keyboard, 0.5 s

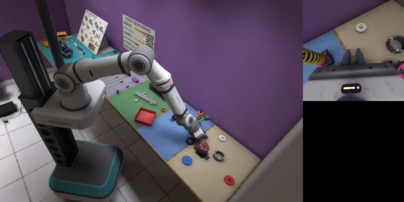R 362 837 647, 68 72 15, 22 -1 -98, 20. Base. Camera 853, 4 67 74, 100 -7 0

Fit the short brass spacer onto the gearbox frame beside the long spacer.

> x12
